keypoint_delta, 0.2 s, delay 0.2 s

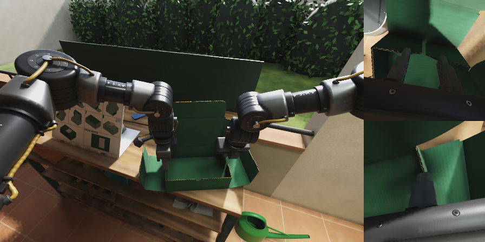R 177 511 418, -2 94 35, 100 0 5, 0. L -62 510 382, 0 100 0, -6 0 100, 45. Base. Head 3 39. Camera 1456, 0 63 78, 100 0 0

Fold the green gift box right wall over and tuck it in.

R561441497408480511536502518 L504512500500500505501500496 B500500500 E500500
